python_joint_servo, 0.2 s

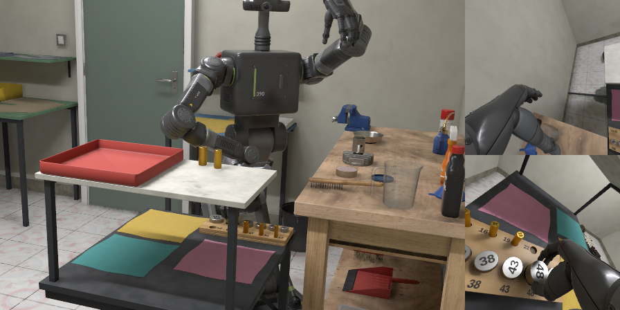R joints 58 42 -116 119 -155 99 -26, 288 -244 57, 0 0 -100, 52 -85 0, 41, tips 15 18 124, 25 74 126, 6 73 125, -10 42 56, -22 42 51. L joints 114 1 -56 62 61 -112 50, 504 -10 680, 0 0 -100, -100 0 0, 96, tips 15 12 123, 21 -106 124, 4 -106 125, -13 -107 122, -28 -104 102. Torso joints 392. Base. Camera 2014 -1050 767, -88 41 -25, 41 91 3
right.servo_j([1.012, 0.740, -2.018, 2.076, -2.702, 1.727, -0.449])
right.gripper.move(0.041)
right.move_thumb(0.015, 0.018, 0.124)
right.move_index(0.025, 0.074, 0.126)
right.move_middle(0.006, 0.073, 0.125)
right.move_ring(-0.010, 0.042, 0.056)
right.move_little(-0.022, 0.042, 0.051)
left.servo_j([1.990, 0.024, -0.975, 1.075, 1.059, -1.954, 0.880])
left.gripper.move(0.096)
left.move_thumb(0.015, 0.012, 0.123)
left.move_index(0.021, -0.106, 0.124)
left.move_middle(0.004, -0.106, 0.125)
left.move_ring(-0.013, -0.107, 0.122)
left.move_little(-0.028, -0.104, 0.102)
torso.move(0.392)
base.move(0.000, 0.000, 0.000)

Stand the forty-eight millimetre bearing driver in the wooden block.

right.servo_j([1.008, 0.741, -2.021, 2.067, -2.708, 1.718, -0.449])
right.gripper.move(0.026)
right.move_thumb(0.016, 0.042, 0.119)
right.move_index(0.023, 0.062, 0.123)
right.move_middle(0.006, 0.061, 0.122)
right.move_ring(-0.011, 0.042, 0.056)
